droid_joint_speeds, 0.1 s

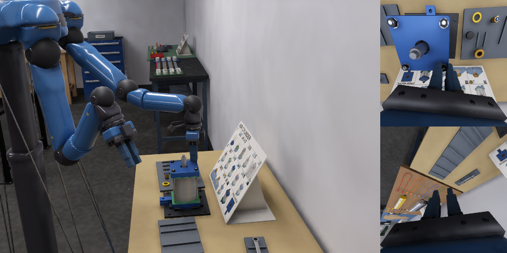R joints 40 4 140 0 -113 -1, 382 -470 332, 39 -33 -86, 64 77 -1, 19. L joints -34 49 43 0 -92 25, 592 -125 188, 0 0 -100, 16 99 0, 12. Torso joints 845. Base. Camera 504 -1656 843, 5 95 -32, 100 -6 -3

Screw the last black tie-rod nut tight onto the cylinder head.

[0.00, 0.00, 0.01, 0.00, 0.00, 0.00, 0.80, 0.00, -0.04, 0.08, 0.00, -0.04, -1.98, 0.91, 0.000, 0.000, 0.000, 0.00]
